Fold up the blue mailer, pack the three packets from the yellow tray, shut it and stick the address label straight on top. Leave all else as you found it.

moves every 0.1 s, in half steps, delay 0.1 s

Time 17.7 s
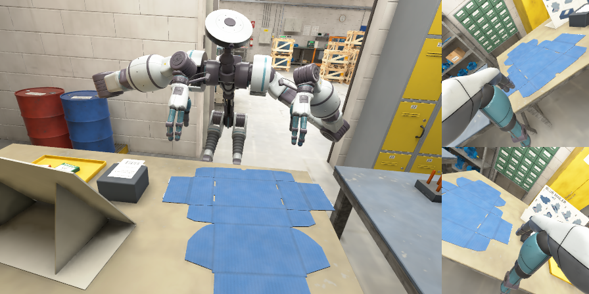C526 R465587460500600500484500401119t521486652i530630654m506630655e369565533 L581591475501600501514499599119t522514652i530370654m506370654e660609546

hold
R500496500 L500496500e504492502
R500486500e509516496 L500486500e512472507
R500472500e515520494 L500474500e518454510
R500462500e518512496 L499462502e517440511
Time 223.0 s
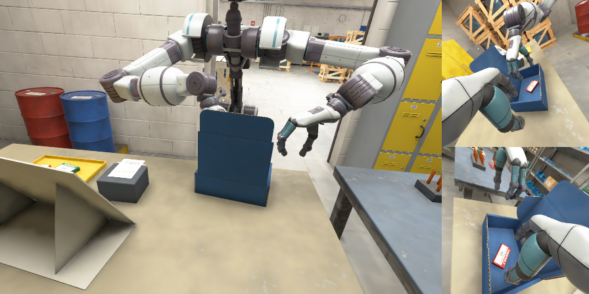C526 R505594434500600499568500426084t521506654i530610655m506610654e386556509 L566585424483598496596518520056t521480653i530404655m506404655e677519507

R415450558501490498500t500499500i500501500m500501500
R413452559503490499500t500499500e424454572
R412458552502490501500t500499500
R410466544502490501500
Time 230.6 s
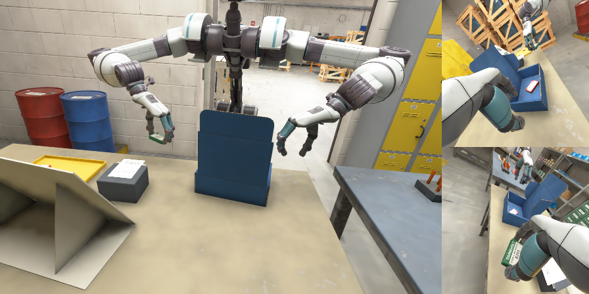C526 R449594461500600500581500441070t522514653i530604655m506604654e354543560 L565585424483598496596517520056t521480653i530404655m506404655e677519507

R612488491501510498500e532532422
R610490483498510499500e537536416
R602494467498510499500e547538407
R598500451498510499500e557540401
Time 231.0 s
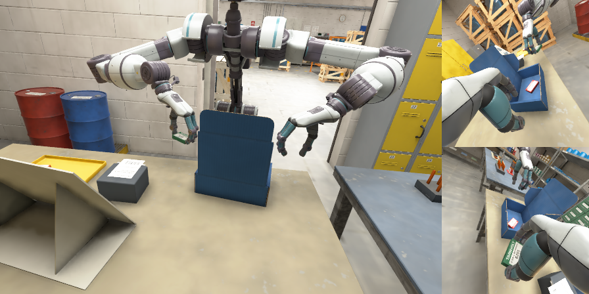C526 R472593458500600500576500435070t522514653i530604655m506604654e362550542 L565585424483598496596517520056t521480653i530404655m506404655e677519507

R593502439498510499500e564536401
R591506434500510500500e570532402
R591506431500510500500e574528404
R591504431498510499500e577526410
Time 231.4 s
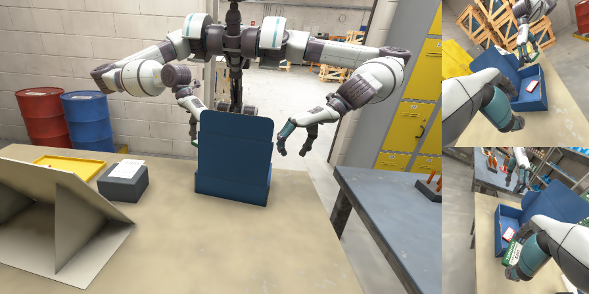C526 R491593445500600501571501430070t522514653i530604655m506604654e377557522 L565585424483598496596517520056t521480653i530404655m506404655e677519507

R591506431498510499500e580524416
R588508432497510501500e582520422
R576522441497510501500e572522439
R559542455e560528462
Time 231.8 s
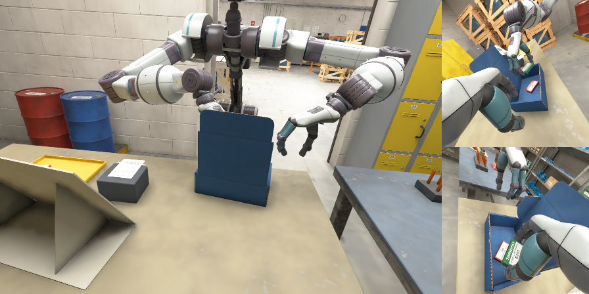C526 R509596432500600501566501425070t522514653i530604655m506604654e394561506 L566585424483598496596517520056t521480653i530404655m506404655e677519507

R533566473498504499500e537536491
R513582489e518540512
R499582497e506540522
R497562501e503528520
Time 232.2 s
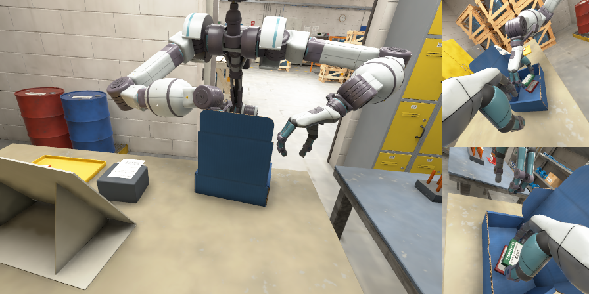C526 R514610428500600500565500424070t522514653i530604655m506604654e399568506 L565585424483598496596517520056t521480653i530404655m506404655e677519507

R497536501
hold
hold
hold
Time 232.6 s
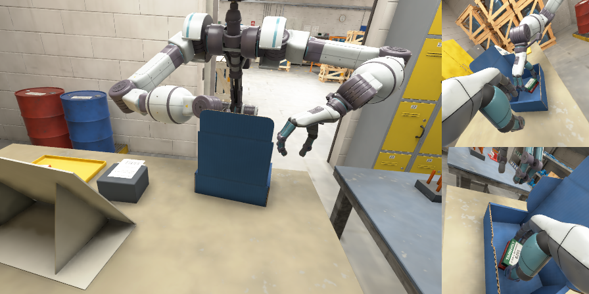C526 R514615428500600500565500424070t522514653i530604655m506604654e399570507 L566585424483598496596518520056t521480653i530404655m506404655e677519507

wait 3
Rt500510500i499494500
Rt500508500i499495500m500496499
Rt500503500i500498500m500499500
Rt500500499i501501500m500501500
Rt500499500
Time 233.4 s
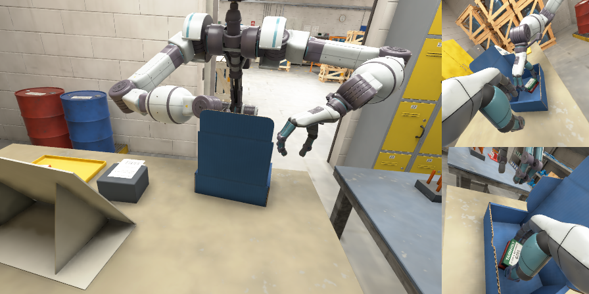C526 R514615428500600500565500424072t522512653i530604655m506604654e399570507 L566585424483598496596518520056t521480653i530404655m506404655e677519507

Ri500501500m500501500
Rt500499500i500502500m500502500
hold
Rt500495500i500504500m500504500
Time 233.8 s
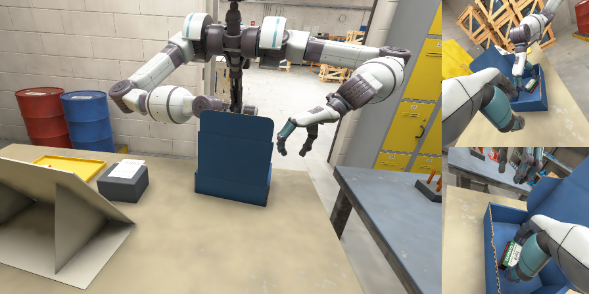C526 R514615428500600500565500424075t522511653i530606655m506606654e399570507 L566585424483598496596518520056t521480653i530404655m506404655e677519507

Rt500496500i500502500
Rm500502500
R500494500
R496458503
R491422509500502500500m500499500
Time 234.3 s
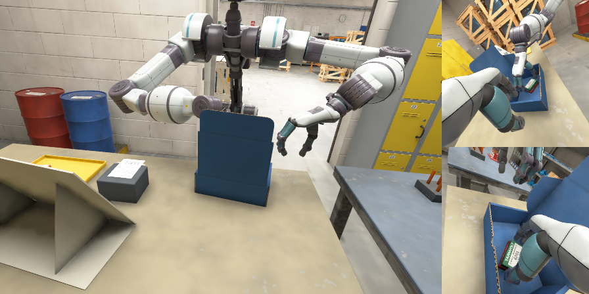C526 R514614428500600500565500424082t522507653i530609655m506609654e399569507 L566585424483598496596518520056t521480653i530404655m506404655e677519507

R477414521
R463434539500504500500t500501500i500499500
R442458555500508500500m500499500e442476539
R428474568502510501500t500502500m500498500
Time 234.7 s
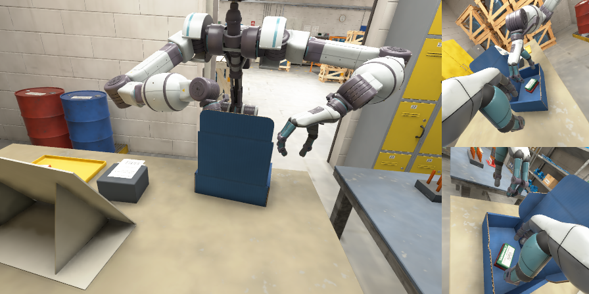C526 R508598434500600499563499422081t522507653i530608655m506609654e391563510 L566585424483598496596518520056t521480653i530404655m506404655e677519508

R418484574502510501500t500504500i500498500m500499500
R417488575502510501500t500507500i500496500m500498500
R418492578502510501500t500501500i500499500m500499500
R418492578502510501500t499500500i500499500m500498500e427474595
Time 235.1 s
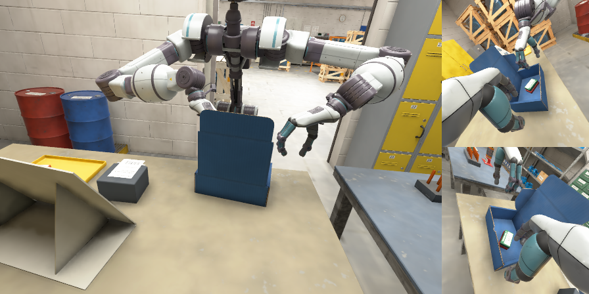C526 R492595448500600499557499418074t522512653i530605655m506607655e375561527 L565585424483598496596518520056t521480653i530404655m506404655e677519508

R414490573502510501500
R411492565503510499500i500499500
R408498547503510499500m500499500
R403502526502510501500t500501500i500498500m500498500
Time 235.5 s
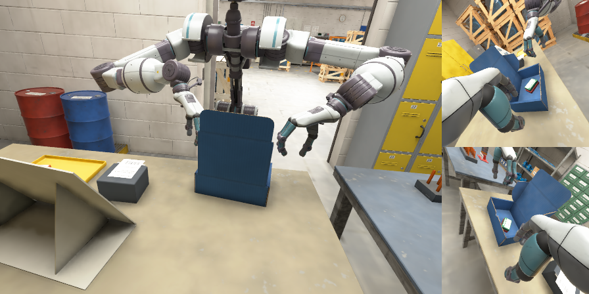C526 R474593463500600499551499414074t521511653i530605655m506605655e362554548 L566585424483598496596518520056t521480653i530404655m506404655e677519508

R398506503502510501500t500504500m500499500e457454582
R392508484502510501500t500501500m500499500e465452572
R390510476502510501500t500502500i500498500m500499500
R388510475500510500500m500498500
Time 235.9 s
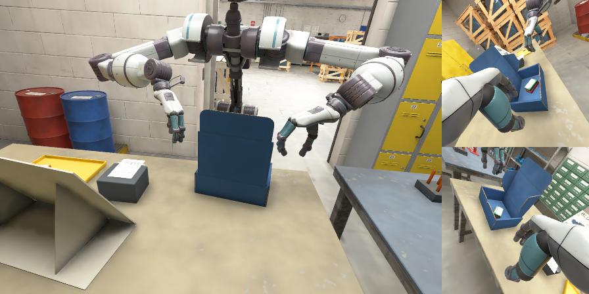C526 R452594462500600500545500411070t521513653i530604655m506604655e354545563 L566585424483598496596518520056t521480653i530404655m506404655e677518508

R388514475500510500500t500503500m500499500
R389510473500510500500t500507500i500496500m500498500
R389510473500512500500t500501500i500499500m500499500
R389510473500512500500t500503500i500497500m500497500
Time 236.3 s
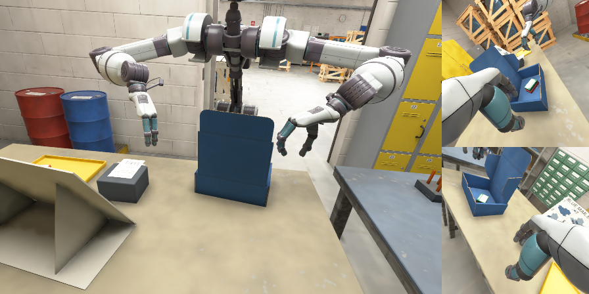C526 R430596457500600500538500408063t521518653i530600655m506602655e351539573 L565585424483598496596518520056t521480653i530404655m506404655e677519508

R389512473499510502500t500498500i500501500m500498500e491474529
R389510473499510502500t500499500i500499500
R388510475499512502500m500499500
R390510476500512500500t500501500m500498500
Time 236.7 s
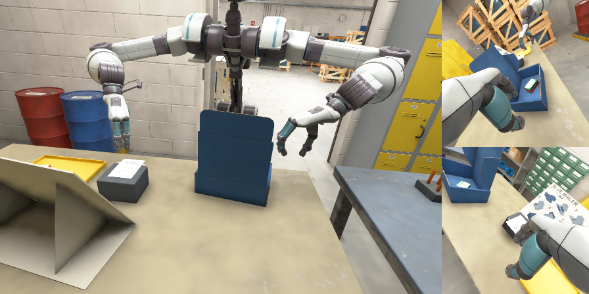C526 R407598451500600500531500405063t521517653i530600655m506600655e349535579 L566585424483598496596518520056t521480653i530404655m506404655e677519507

R388512475500510500500t500504500i500498500
R389510473500510500500t500501500
R389510473499510502500t500503500i500498500m500499500
R389510473499510502500t499500500m500498500e499496497
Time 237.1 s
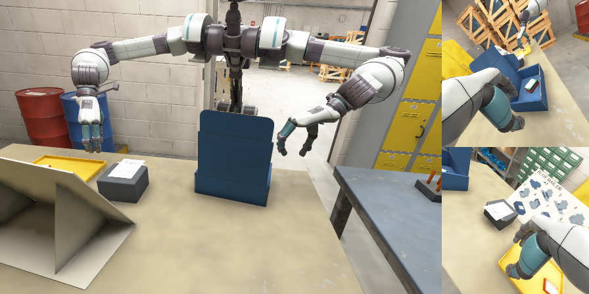C526 R384600446501600500524500403059t521519653i530598655m506599655e349534580 L566585424483598496596518520056t521480653i530404655m506404655e677519508

R389510473499510502500t500503500i500498500e500496488
R389510473499512502500t500501500
R391512474499512502500t501500500
R391510474499510502500t500499500
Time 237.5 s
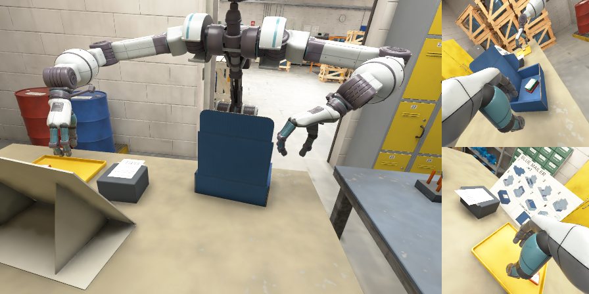C526 R361602440501600500517500401056t521521653i530596655m506597655e349535577 L566585424483598496596518520056t521480653i530404655m506404655e677519507

R393510475499510502500t500499500i500499500m500499500
R401508477499510502500t500501500
R437506486t500501500
R476502494
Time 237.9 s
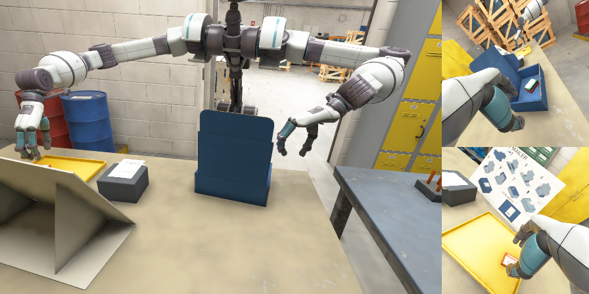C526 R340604435501600500510500401055t521520653i530595655m506596655e350538571 L565585424483598496596517520056t521480653i530404655m506404655e677519507

hold
hold
hold
hold
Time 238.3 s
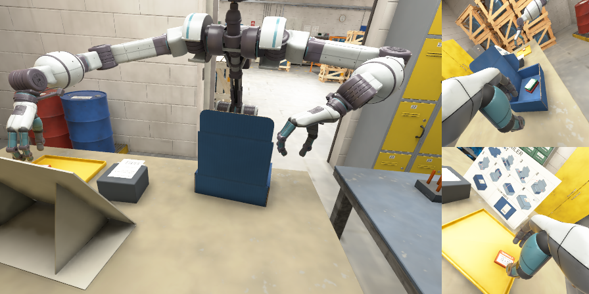C526 R339604434500600499510499401055t521521653i530595655m506596655e350538571 L566585424483598496596518520056t521480653i530404655m506404655e677519507

R498540499
R496572498e507520488
R498582499
R498558499
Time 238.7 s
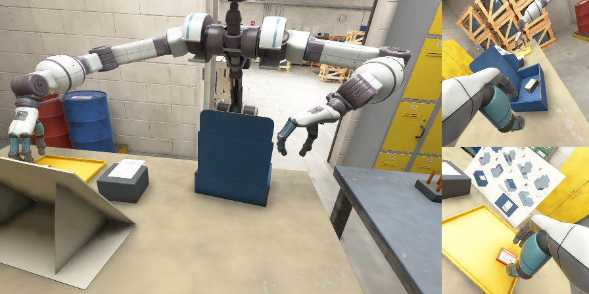C526 R339613434500600500510500401055t521521653i530595655m506596655e352541569 L566585424483598496596518520056t521480653i530404655m506404655e677519508

R500534500
R500510500
R500502500t500501500i500498500m500498500
Rt500501500m500499500
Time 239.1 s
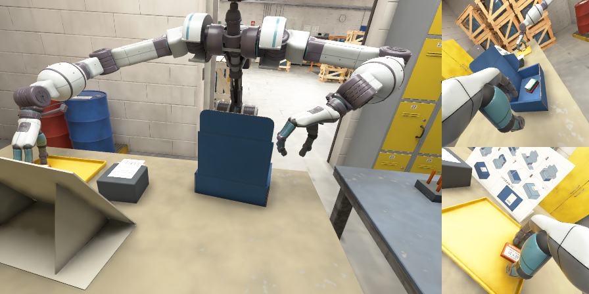C526 R338619434500600500510500401054t521521653i530595655m506596655e352543569 L566585424483598496596518520056t521480653i530404655m506404655e677519507

Rt500505499i500496499m500498499
Rt501510499i500494499m500497499
hold
Rt501509499i500495500m500496500
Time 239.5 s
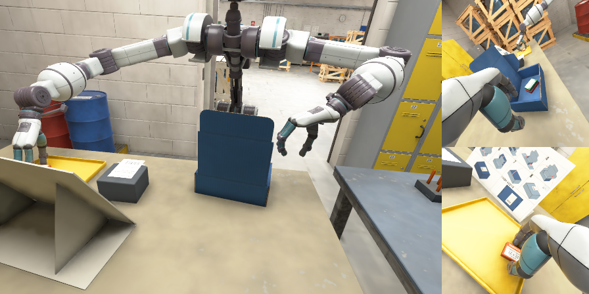C526 R338619434500600500510500401042t522528652i530589654m506592654e352543569 L566585424483598496596518520056t521480653i530404655m506404655e677519507

Rt500507499i500495500m500496500
Rt500507499i500494499m500496500
Rm500497500
hold
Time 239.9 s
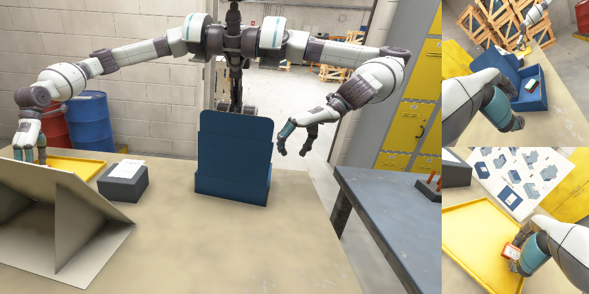C526 R338619434500600500510500401037t522531652i530587654m506589654e352543569 L566585424483598496596518520056t521480653i530404655m506404655e677519507

Rt501508499i500494499m500496499
Ri500493499
hold
Rt501509499
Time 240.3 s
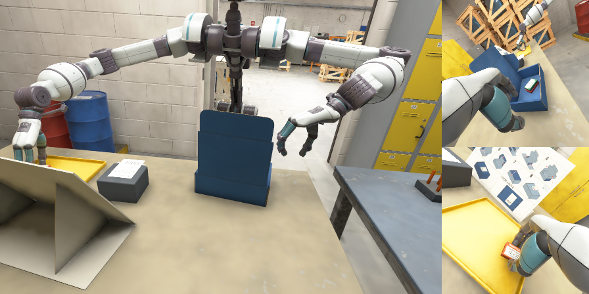C526 R338619434500600500510500401036t522531653i530586654m506588654e352543569 L566585424483598496596518520056t521480653i530404655m506404655e677519507

hold
hold
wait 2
R504476502
R512450502
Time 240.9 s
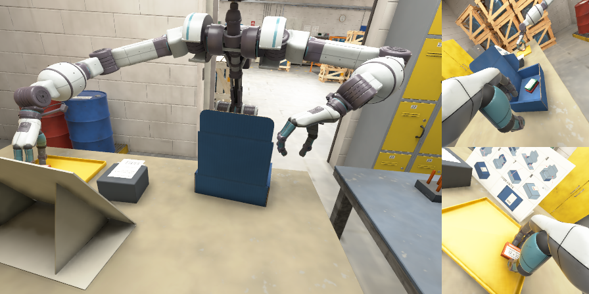C526 R339618434500600500510500400036t522531653i530586654m506588654e352542569 L566585424483598496596518520056t521480653i530404655m506404655e677519507

R536444509500498500500
R565460515500494500500
R589474522500492500500
R601480524501490498500e492480530
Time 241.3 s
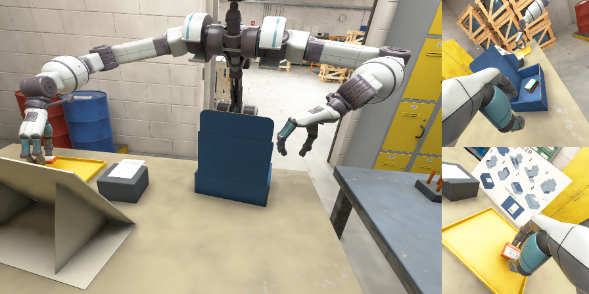C526 R350609437499600499513499401036t522531653i530586654m506588654e350538574 L566585424483598496596518520056t521480653i530404655m506404655e677519507

R607484525501490498500
R610484524501490498500
R611484527501490498500
R609482526501488498500
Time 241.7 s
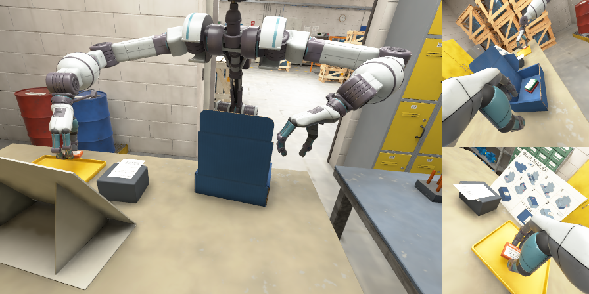C526 R372606443499600499520500402036t522531653i530586654m506588654e349536579 L566585424483598496596518520056t521480653i530404655m506404655e677519507

R607484525501488498500
R609484526501490498500
R609486526501490498500e500498496
R609484526501490498500
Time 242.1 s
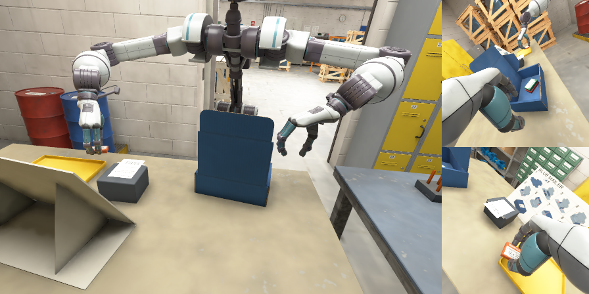C526 R395602448499600499527500404036t522531653i530586654m506588654e349535580 L565585424483598496596518520056t521480653i530404655m506404655e677519507

R607484525501490498500
R609484526501490498500
R609484526501488498500
R609484526500488500500
